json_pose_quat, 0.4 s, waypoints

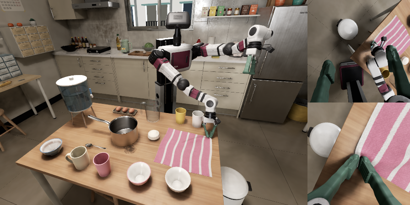R 602 -117 17, 31 -20 -93, -54 -84 0, 1. L 616 95 401, 23 -24 -94, 22 -93 29, 100. Camera 1086 -751 687, -77 39 -50, 47 88 -3
{"right": {"position": [0.602, -0.117, 0.017], "rotation": [0.054, 0.942, -0.278, 0.178], "gripper": 0.001}, "left": {"position": [0.616, 0.095, 0.401], "rotation": [0.134, 0.978, 0.127, 0.100], "gripper": 0.100}}

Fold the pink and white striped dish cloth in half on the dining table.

{"right": {"position": [0.579, -0.139, 0.057], "rotation": [-0.029, 0.943, -0.326, 0.067], "gripper": 0.000}, "left": {"position": [0.617, 0.096, 0.400]}}
